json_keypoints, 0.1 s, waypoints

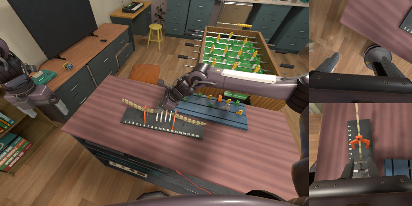R 541 -77 143, 18 50 -85, 94 -33 0, 32. L 472 367 266, 0 0 -100, 0 -100 0, 110. Base. Head -7 50. Camera 133 -8 675, 64 -7 -77, -11 -99 0
{"right": {"points": [519.7, -136.8, 244.6, 516.2, -68.9, 142.4, 565.3, -85.9, 142.6]}, "left": {"points": [471.9, 366.8, 385.7, 471.6, 301.7, 265.7, 471.6, 431.7, 265.7]}, "base": [0.0, 0.0, 0.000], "head": [-0.114, 0.869]}

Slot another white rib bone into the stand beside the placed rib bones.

{"right": {"points": [518.7, -138.5, 273.9, 519.9, -69.6, 172.2, 567.8, -90.0, 172.3]}, "left": {"points": [472.0, 366.9, 385.5, 471.9, 302.0, 265.5, 471.8, 432.0, 265.5]}, "base": [0.1, 0.1, 0.000]}
